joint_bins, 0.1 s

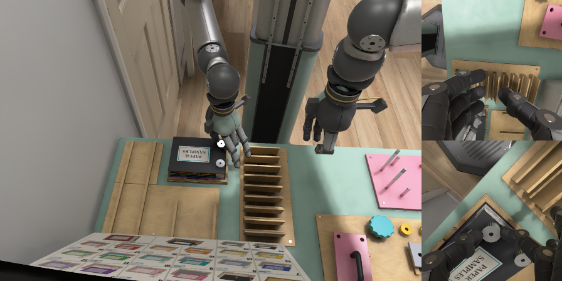R joints -20 9 -24 115 -6 -93 -29, 307 -113 65, 1 0 -100, 49 87 1, 20, tips 0 -20 145, 23 78 145, 0 17 146, -23 78 145. L joints 88 30 -112 127 -72 -16 17, 353 119 217, 1 0 -100, 98 20 1, 15, tips 0 17 145, 23 -16 147, 0 -15 147, -23 -16 147. Torso joints 913. Base. Camera 793 0 783, -55 -17 -82, -26 96 -2

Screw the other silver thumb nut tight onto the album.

129 131 123 128 145 129 160 10 128 128 128 128 128 128 128 128 128 128 128 128 128 128 128 128 128 128 128 30 128 128 128 128 128 128 128 128 128 128 128 128 128 128 128 128
